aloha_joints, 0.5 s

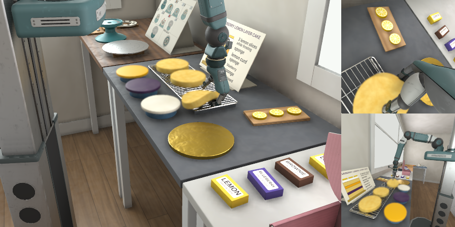R joints -18 70 95 14 78, 489 178 928, -30 52 -80, 40 -69 -60, 50, tips 15 -1 125, 21 64 126, 4 64 126. Torso joints 936. Camera 269 -979 1469, 6 89 -46, 100 -7 -1
[-0.316, 1.229, 1.666, 0.248, 1.361, 0.52, 0.015, -0.001, 0.125, 0.021, 0.064, 0.126, 0.004, 0.064, 0.126, 0.936]

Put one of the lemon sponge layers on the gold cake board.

[-0.325, 1.194, 1.694, 0.255, 1.370, 0.27, 0.015, 0.024, 0.125, 0.021, 0.063, 0.126, 0.004, 0.063, 0.126, 0.936]
